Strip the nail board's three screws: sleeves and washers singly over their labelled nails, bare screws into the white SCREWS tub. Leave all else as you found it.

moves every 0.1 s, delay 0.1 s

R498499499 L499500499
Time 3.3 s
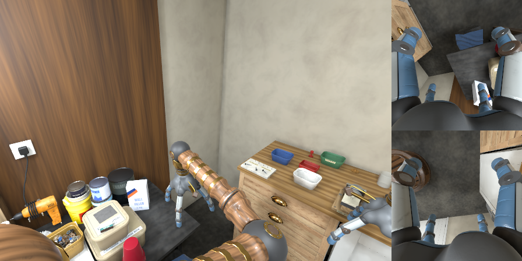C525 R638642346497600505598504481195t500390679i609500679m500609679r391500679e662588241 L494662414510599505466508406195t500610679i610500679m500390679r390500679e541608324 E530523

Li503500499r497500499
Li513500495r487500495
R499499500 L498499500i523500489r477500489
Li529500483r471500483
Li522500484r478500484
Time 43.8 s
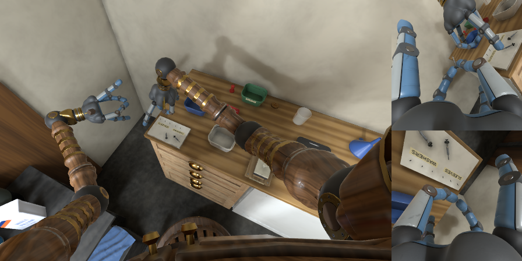C560 R458695400484599502426487566001t500490663i617500677m500511663r384500677e550642329 L417675397586516548549500413006t500513678i625500673m499487678r385500677e418657278 E487558

R487526502498509488500
R495529500499504495500
R501527499500502499500
R503521499
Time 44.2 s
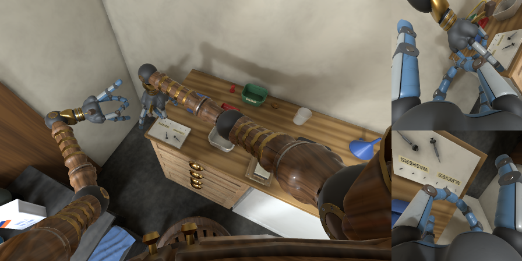C560 R453708401501600499434501575001t500490663i617500677m500511663r384500677e534633335 L417675396586516548549500413006t500513678i625500673m499487678r385500677e419657277 E487558

R503514498 Lm501517490
R501508498
hold
R501500499
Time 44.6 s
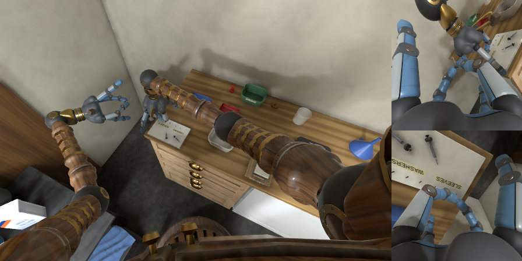C560 R453714401501600499434501575001t500490663i617500677m500511663r384500677e532634334 L417675396586516548549500413006t500513678i626500673m500487678r385500677e418657277 E487558

hold
hold
hold
hold
L502499499
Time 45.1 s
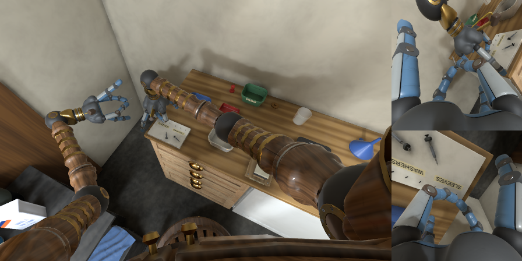C560 R453714401500600500434501575001t500490663i617500677m500511663r384500677e533634333 L417675396586516548549500413006t500513678i626500673m500487678r385500677e418657277 E487558

R502498500 L503499500
hold
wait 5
R502500499
hold
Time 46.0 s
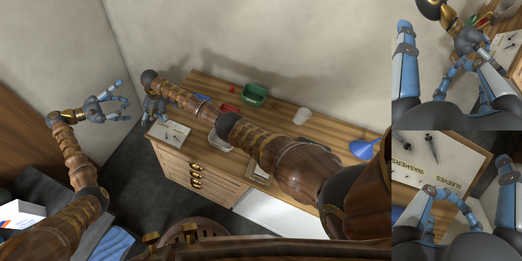C560 R454714402500600500434501575001t500490663i617500677m500511663r384500677e533634334 L418675397586516548549500413006t500513678i626500673m500487678r385500677e418657277 E487558

R502501499
R502502499
R502503498
R502504498
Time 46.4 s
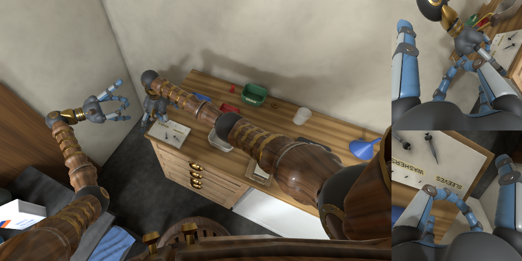C560 R454715402500600500434501575001t500490663i617500677m500511663r384500677e533634333 L418675397586516548549500413006t500513678i626500673m500487678r385500677e418657277 E487558

R502503499
R502502499
R501500499
R501499499
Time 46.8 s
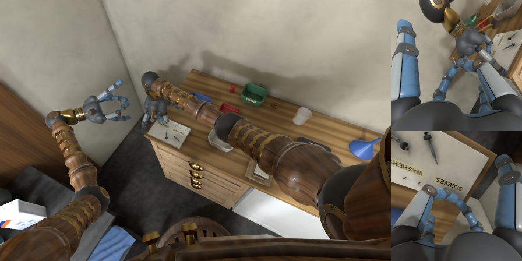C560 R454716402500600500434501575001t500490663i617500677m500511663r384500677e533634333 L418675397586516548549500413006t500513678i626500673m500487678r385500677e418657277 E487558

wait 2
Rt500502498i499500500m500496497
Rt500500501i501500500m500499500
Rt500499500i501500500m500501500
Rt500498500m500502500
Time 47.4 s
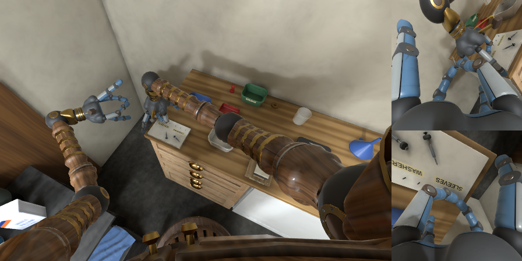C560 R454716402500600500434501575002t500489664i616500677m500511663r384500677e532634333 L418675397586516548549500413006t500513678i626500673m500487678r385500677e418657277 E487558

Rt500498499i499500500m500502499
Rt500497499m500503499
Rt500497500i503500498m500503500r496500498
Rt500497500i516500491r484500492
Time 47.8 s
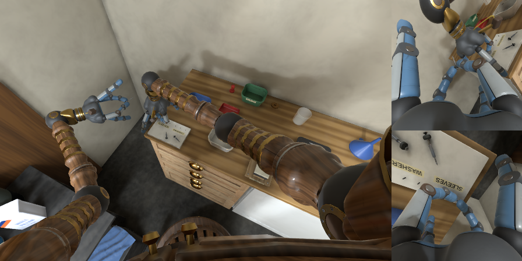C560 R454716402500600500434501575007t500487663i616500677m500513663r384500677e532634333 L418675397586516548549500413006t500513678i626500673m500487678r385500677e418657277 E487558

Ri517500490r483500491
Ri516500490r484500490
R501497499i515500489r487500491
R502492499i512500491r488500490e500494505
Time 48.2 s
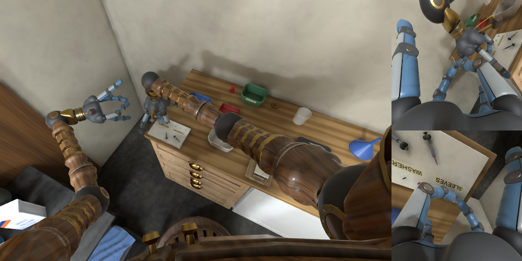C560 R454716402500600500434501575012t500484663i633500667m500515663r367500668e532634333 L418675397586516548549500413006t500513678i626500673m500487678r385500677e418657277 E487558

R504485499501499502500
R509478498502496505500i503500497r495500496
R516475496502492509500i501500499 L506498498500501500500
R524475495504489514500i501500499r499500499 L512498497500502500500
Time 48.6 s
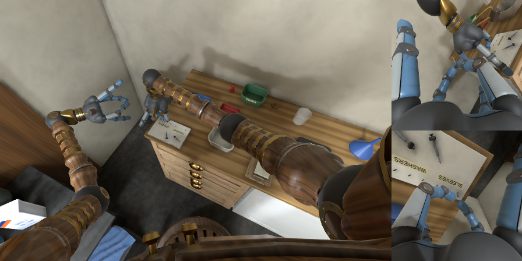C560 R455711401497600501432497573012t500484663i645500658m500515663r355500658e538636333 L418675397586516548549500413006t500513678i626500673m500487678r385500677e418657277 E487558

R529474495505486518500i504500496 L520499496500503501500
R532473494505484520500i503500497 L535498493500505501500
R533472494506484521500i503500497 L548498491500507500500
R534471494506484522500i504500496 L554499490501508500500
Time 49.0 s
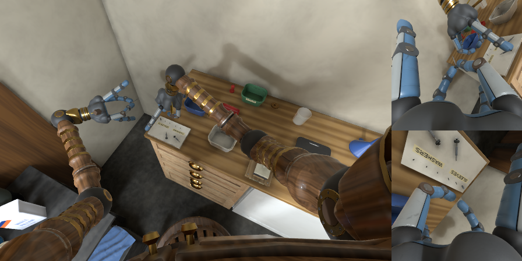C560 R466699399471596505422473556012t500484663i644500660m500515663r355500658e558649321 L427675395588517543544500410006t500513678i626500673m500487678r385500677e421659276 E487558

R534471494506483522500i504500496e530514473 L556499489501508500500
R534472495506482522500e526510479 L557499489500509500500
R533471495506482522500 L556499489500509500500
R533471495506482522500 L552499490500508500500
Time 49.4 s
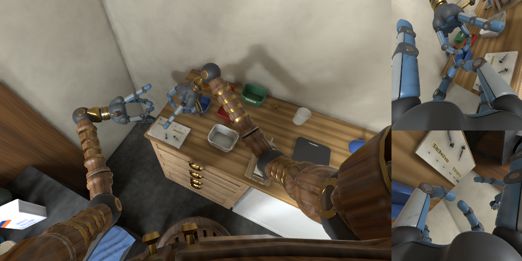C559 R479685397440580503424443531012t500484663i643500660m500515663r354500657e571657308 L451674390593517532532501405006t500513678i626500673m500487678r385500677e428662272 E487558

R533471495506482523500 L544499491500507499500
R533471495506482523500 L527499494501505499500
R530472495506483522500 L512499497
R518479495505485519500 L503499498
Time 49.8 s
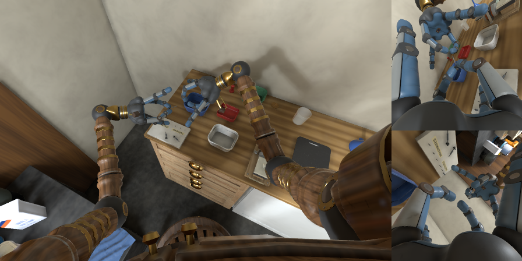C559 R492672395418556491443418505012t500484663i643500660m500515663r354500657e578658303 L470674386596517522522501403006t500513678i626500673m500487678r385500677e432663270 E487558

R504487493504488515500
R490497492502493509500
R484504493
R488503495
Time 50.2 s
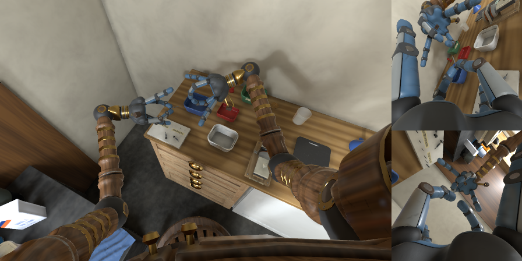C560 R495665392410538479463408491012t500484663i643500660m500515663r354500657e579656305 L471674386596517522522501402006t500513678i626500673m500487678r385500677e432663270 E487558

hold
hold
R501500499
hold
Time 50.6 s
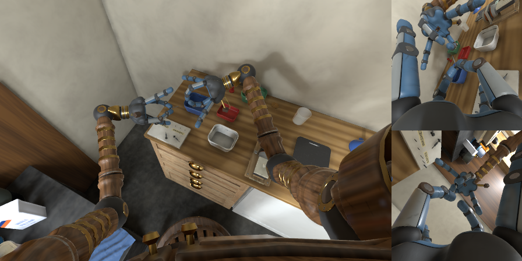C559 R492666391410538478463407491012t500484663i643500660m500515663r354500657e578657305 L471674386596517522522501402006t500513678i626500673m500487678r385500677e433663270 E487558

hold
R498500499 L498499499
hold
hold
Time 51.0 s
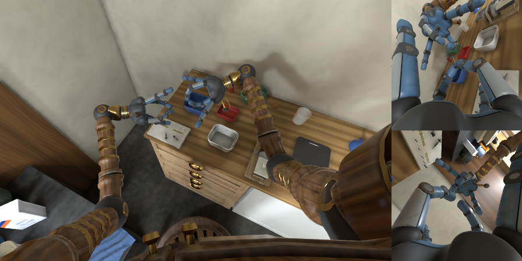C559 R492667391410538479463407492012t500484663i643500660m500515663r354500657e578657305 L471674386596517522522501402006t500513678i626500673m500487678r385500677e432663270 E487558

hold
R493501497t500498500m500503500
R486505495t500496500m500505500
R479508493
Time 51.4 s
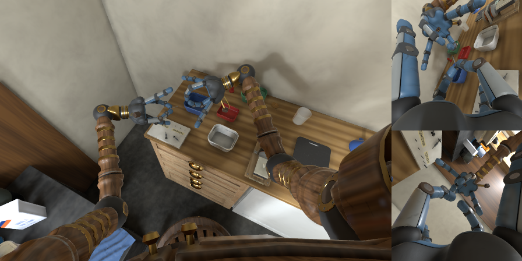C560 R491667391410538479463407492013t500483663i643500660m500516663r354500657e577657305 L471674386596517522522501402006t500513678i626500673m500487678r385500677e432663270 E487558

R474509492
R473509492e494500501
R476509493
R481508494
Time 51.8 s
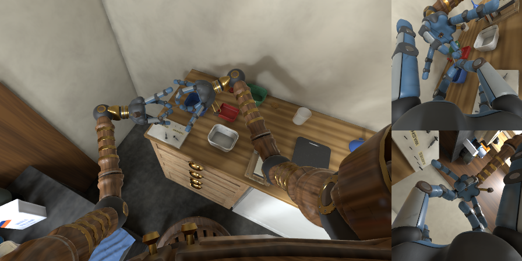C559 R481671388410538478463407491021t500480663i643500660m500520663r354500657e574658304 L471674386596517522522501402006t500513678i626500673m500487678r385500677e433663270 E487558

R484506494
R489504496
R493502497
hold
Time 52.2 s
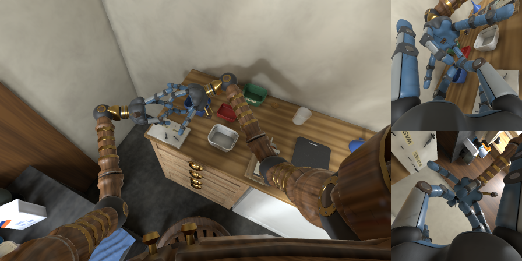C559 R473675387410538478463407491021t500480663i643500660m500520663r354500657e572659304 L471674386596517522522501402006t500513678i626500673m500487678r385500677e433663270 E487558

hold
hold
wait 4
Rt500505500i503500497m500495500
hold
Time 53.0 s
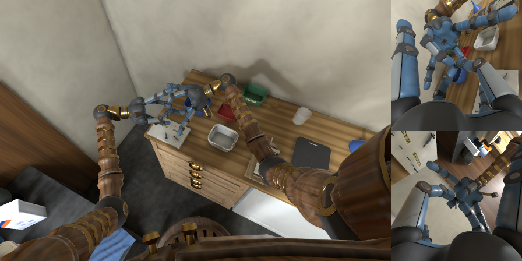C559 R473675386410538479463407491021t500480663i643500660m500520663r354500657e571659303 L471674386596517522522501402006t500513678i626500673m500487678r385500677e433663270 E487558

Rt500505500m500494500
Rt500506500m500494500
Rt500505500m500494500
Rt500506499m500494499
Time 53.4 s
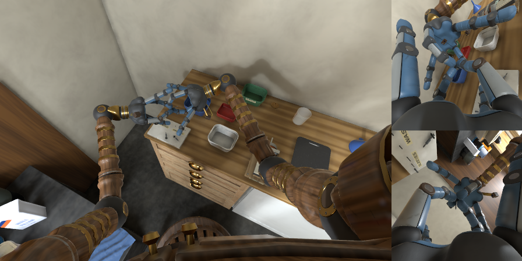C559 R473675386410538479463407491008t500486663i642500661m500514664r354500657e571659303 L471674386596517522522501402006t500513678i626500673m500487678r385500677e433663270 E487558

Rt500506499m500499499
R499499498t500502497i503500498m500495496r502500502
Ri500500499r505500505
Ri498500501r507500506
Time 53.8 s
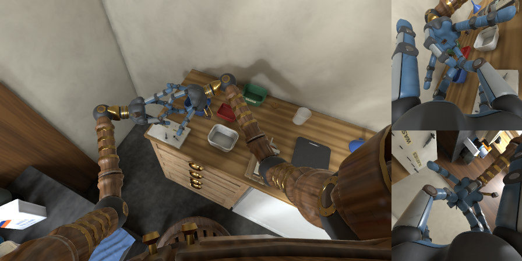C559 R473675386410538479463407491004t500489665i643500661m500513665r354500658e571659303 L471674386596517522522501402006t500513678i626500673m500487678r385500677e433663270 E487558

Ri494500504
hold
Ri496500504m500496497r503500502
Ri497500503r504500503 Lt500493496i501500499m500508495
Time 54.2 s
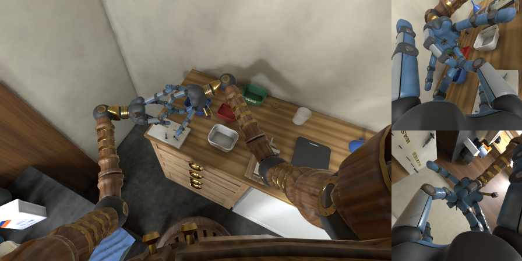C559 R473675386410538479463407491005t500488663i638500663m500512664r361500664e571659303 L471674386596517522522501402006t500513678i626500673m500487678r385500677e433663270 E487558

Lt500499500i501500500m500501500
Lt500501500i501500500m500499500
Lt500502500m500499500
Lt500502499m500498499
